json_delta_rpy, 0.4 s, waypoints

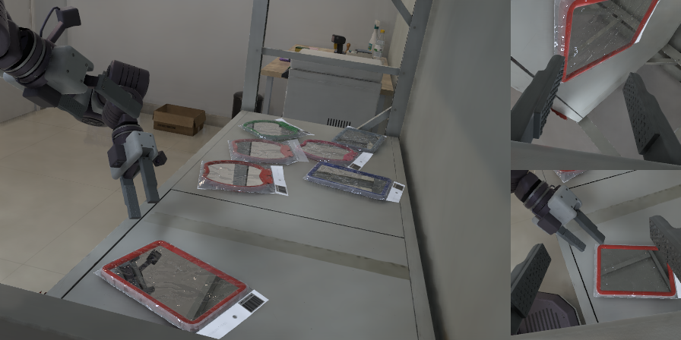R 398 82 295, 31 75 -58, 95 -22 23, 104. L 431 174 86, 51 -59 -63, 62 -26 74, 60. Camera 766 -591 517, -16 91 -37, 97 22 12

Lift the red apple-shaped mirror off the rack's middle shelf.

{"right": {"position": {"x": -0.2, "y": 0.3, "z": 0.0}, "rotation": {"roll": 0.1, "pitch": -0.1, "yaw": 0.0}}, "left": {"position": {"x": 36.4, "y": 149.7, "z": 3.0}, "rotation": {"roll": 3.1, "pitch": -5.3, "yaw": 13.5}}}
